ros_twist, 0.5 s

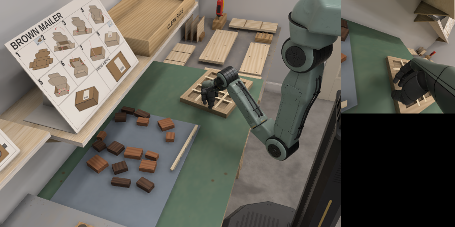R 438 -231 70, 1 -2 -100, 63 -78 2, 20, tips 19 37 149, 31 75 150, 8 76 150, -13 48 80. Base. Camera 122 996 1050, 30 -71 -64, -93 -36 -3

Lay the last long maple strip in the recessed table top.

twist: {linear: {x: 0.025, y: 0.209, z: 0.000}, angular: {x: 0.00, y: 0.01, z: 0.71}}
gripper: {position: 0.019}
thumb: {thumb_x: 0.000, thumb_y: 0.000, thumb_z: 0.000}
index: {index_x: 0.000, index_y: 0.000, index_z: 0.000}
middle: {middle_x: 0.000, middle_y: 0.000, middle_z: 0.000}
ring: {ring_x: 0.000, ring_y: 0.000, ring_z: 0.000}
cmd_vel: {linear: {x: 0.000, y: 0.000}, angular: {z: 0.000}}
